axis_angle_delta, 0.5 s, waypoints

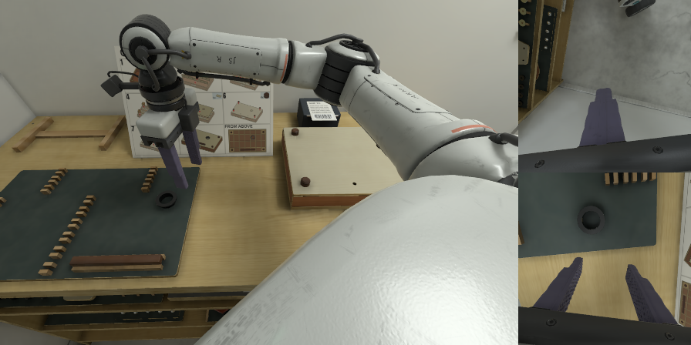R 500 -176 100, -1 0 -100, 58 -81 -1, 66. L 336 368 160, 0 0 -100, -95 31 0, 0. Base. Head -42 46. Camera 130 -54 463, 52 -46 -72, -67 -74 0

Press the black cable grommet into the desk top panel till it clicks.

right position: 2.8 6.1 -3.1; rotation: 0.03 -0.02 1.00 13.9
left position: 0.0 0.0 0.0; rotation: -0.97 0.15 0.21 0.1; gripper: 0.0
base: 0.0 0.0 0.0
head: 0.2 0.0
